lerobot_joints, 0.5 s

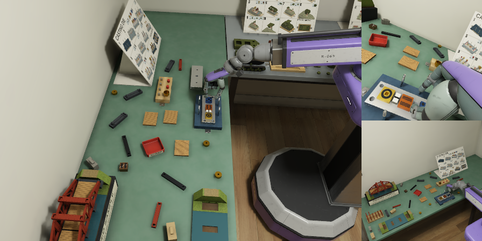R joints 10 75 20 25 -40 -12, 650 -19 91, 5 29 -95, 99 -11 2, 11, tips 15 25 122, 15 68 122, 7 34 78, -8 29 71, -17 30 63. Torso joints 702. Base. Camera 746 916 975, 2 -66 -75, -100 -6 2
{"j1.pos": 9.6, "j2.pos": 75.5, "j3.pos": 19.8, "j4.pos": 25.5, "j5.pos": -39.5, "j6.pos": -12.4, "grip.pos": 11, "thumb_x.pos": 14.7, "thumb_y.pos": 25.2, "thumb_z.pos": 121.7, "index_x.pos": 15.1, "index_y.pos": 67.8, "index_z.pos": 122.5, "middle_x.pos": 7.0, "middle_y.pos": 33.8, "middle_z.pos": 77.9, "ring_x.pos": -8.0, "ring_y.pos": 28.8, "ring_z.pos": 71.5, "little_x.pos": -17.5, "little_y.pos": 30.3, "little_z.pos": 62.8, "t1.pos": 701.6, "forward.pos": 0.0, "left.pos": 0.0, "turn_left.pos": 0.0}

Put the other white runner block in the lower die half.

{"j1.pos": 11.4, "j2.pos": 78.5, "j3.pos": 38.0, "j4.pos": -24.7, "j5.pos": -46.8, "j6.pos": 28.1, "grip.pos": 13, "thumb_x.pos": 14.8, "thumb_y.pos": 25.1, "thumb_z.pos": 121.7, "index_x.pos": 14.5, "index_y.pos": 69.2, "index_z.pos": 122.5, "middle_x.pos": 6.1, "middle_y.pos": 35.5, "middle_z.pos": 86.1, "ring_x.pos": -8.4, "ring_y.pos": 30.8, "ring_z.pos": 77.5, "little_x.pos": -17.6, "little_y.pos": 32.1, "little_z.pos": 69.3, "t1.pos": 701.5, "forward.pos": -0.1, "left.pos": -0.1, "turn_left.pos": 0.0}
